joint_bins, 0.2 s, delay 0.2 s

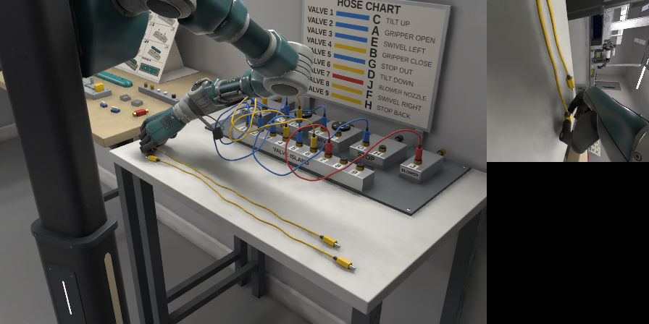R joints 50 22 -95 84 -65 47 33, 343 139 1, 16 68 -72, -97 23 0, 4, tips 17 33 106, 18 61 107, 7 43 74, -10 40 66, -21 39 59. Torso joints 842. Base. Camera -656 -643 600, 79 39 -46, 43 -90 -2

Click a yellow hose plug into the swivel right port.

128 128 128 128 128 128 128 0 128 129 128 128 127 128 128 128 126 128 128 126 129 129 127 128 128 128 128
